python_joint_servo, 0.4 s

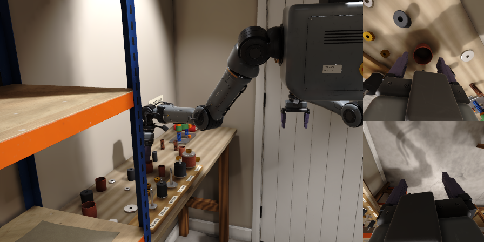R joints 30 -12 -31 74 21 -106 12, 535 9 181, 0 0 -100, 0 -100 0, 94. L joints 21 25 40 57 38 -85 27, 359 715 83, -5 12 -99, 93 36 0, 76. Torso joints 613. Base. Camera -1079 329 668, 95 14 -27, 13 -99 -4
right.servo_j([0.517, -0.205, -0.539, 1.291, 0.374, -1.853, 0.205])
right.gripper.move(0.094)
left.servo_j([0.360, 0.430, 0.705, 1.001, 0.664, -1.480, 0.478])
left.gripper.move(0.076)
torso.move(0.613)
base.move(0.000, 0.000, 0.000)

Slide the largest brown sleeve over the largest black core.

right.servo_j([0.517, -0.204, -0.539, 1.291, 0.373, -1.854, 0.205])
left.servo_j([0.381, 0.417, 0.742, 0.937, 0.633, -1.401, 0.483])
